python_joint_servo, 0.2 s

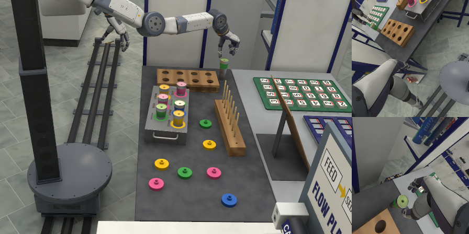R joints 55 4 -26 39 25 -53 -3, 772 -137 144, 0 0 -100, 97 25 0, 56, tips 15 11 124, 24 82 125, 6 83 125, -10 41 66, -22 39 60. L joints 14 36 -61 139 18 -94 37, 267 83 130, -23 18 -96, -78 55 29, 96, tips 15 12 123, 21 -106 124, 4 -106 125, -13 -107 122, -28 -104 102. Torso joints 851. Base. Camera -42 -1690 953, 29 77 -57, 95 -30 7
right.servo_j([0.968, 0.072, -0.455, 0.676, 0.439, -0.933, -0.046])
right.gripper.move(0.056)
right.move_thumb(0.015, 0.011, 0.124)
right.move_index(0.024, 0.082, 0.125)
right.move_middle(0.006, 0.083, 0.125)
right.move_ring(-0.010, 0.041, 0.066)
right.move_little(-0.022, 0.039, 0.060)
left.servo_j([0.243, 0.630, -1.066, 2.418, 0.314, -1.643, 0.643])
left.gripper.move(0.096)
left.move_thumb(0.015, 0.012, 0.123)
left.move_index(0.021, -0.106, 0.124)
left.move_middle(0.004, -0.106, 0.125)
left.move_ring(-0.013, -0.107, 0.122)
left.move_little(-0.028, -0.104, 0.102)
torso.move(0.851)
base.move(0.000, 0.000, 0.000)

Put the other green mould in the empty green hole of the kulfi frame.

right.servo_j([0.965, 0.063, -0.455, 0.641, 0.439, -0.900, -0.056])
right.gripper.move(0.057)
right.move_little(-0.021, 0.039, 0.060)
left.servo_j([0.243, 0.631, -1.065, 2.417, 0.315, -1.642, 0.643])
